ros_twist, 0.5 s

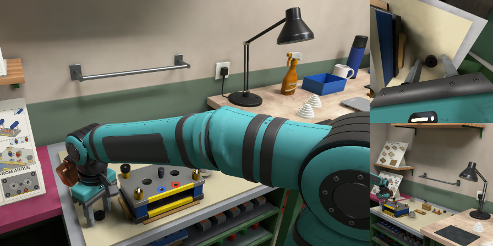R 535 36 25, 0 -1 -100, -17 99 0, 50. Camera 8 333 601, 56 -69 -45, -77 -64 4

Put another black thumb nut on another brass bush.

twist: {linear: {x: 0.000, y: 0.001, z: -0.001}, angular: {x: 0.00, y: 0.00, z: 0.00}}
gripper: {position: 0.000}
